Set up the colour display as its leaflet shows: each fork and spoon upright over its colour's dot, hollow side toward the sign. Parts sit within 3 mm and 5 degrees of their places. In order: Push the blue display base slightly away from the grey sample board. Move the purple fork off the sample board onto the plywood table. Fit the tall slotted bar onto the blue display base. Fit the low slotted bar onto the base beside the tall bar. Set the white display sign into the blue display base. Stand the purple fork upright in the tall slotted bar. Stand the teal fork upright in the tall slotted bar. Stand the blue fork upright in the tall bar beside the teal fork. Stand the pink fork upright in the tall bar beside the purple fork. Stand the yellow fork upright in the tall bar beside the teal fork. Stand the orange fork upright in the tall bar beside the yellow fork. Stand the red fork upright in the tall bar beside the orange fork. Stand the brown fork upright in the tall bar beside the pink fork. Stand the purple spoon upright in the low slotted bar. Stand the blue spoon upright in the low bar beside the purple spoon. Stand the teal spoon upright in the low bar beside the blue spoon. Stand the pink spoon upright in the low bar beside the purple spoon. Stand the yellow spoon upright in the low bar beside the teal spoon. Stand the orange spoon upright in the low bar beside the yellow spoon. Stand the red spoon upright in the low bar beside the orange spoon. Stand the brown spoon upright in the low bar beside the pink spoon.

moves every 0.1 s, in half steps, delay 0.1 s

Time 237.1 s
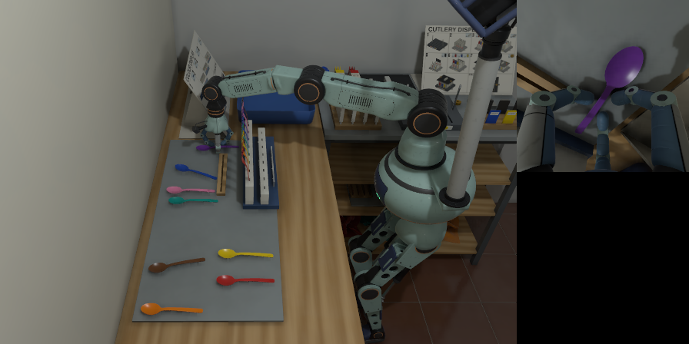C541 R464781614501600495487505599029t500478633i519511632m480511633e545699593

R500502500
Rm501499500
hold
hold
hold
Rm500500501
Ri500500501
hold
Rm499501501
hold
Ri501500500
hold
hold
Rm498501501
hold
hold
hold
hold
hold
Ri501501501
hold
hold
Rm498501501
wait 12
Ri501500501m499501501
hold
hold
hold
hold
hold
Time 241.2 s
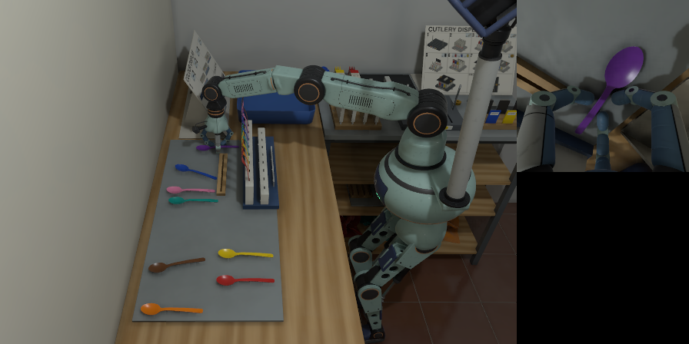C541 R464781614501600495487505599029t500478632i519511633m481511633e545699593

hold
hold
hold
Rm500501501
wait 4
Ri500499501m499500501
hold
hold
hold
Rt500503500i497498500m503498500
Rt500505500i495497500m505498500
Rm505498500
Rt500504500i495498500m505498500
Rt500504500i495498500m504497500
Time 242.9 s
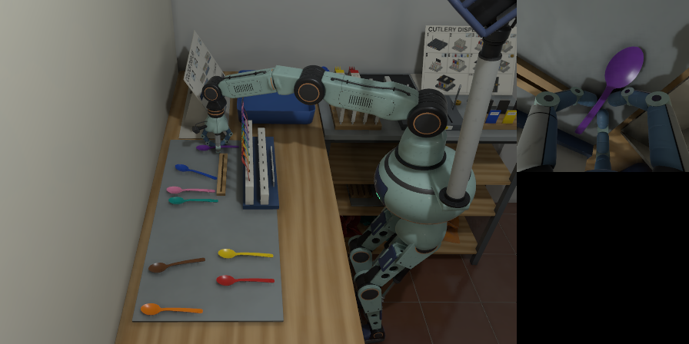C541 R464781614501600495487505599019t500482632i514508633m485509633e545699593

Ri495498500m504497500
Rt500501500i496498500m504497500
Ri500499500m501499500
Rt500502498i498498498m502498498
Rt500505497i496497496m504497496
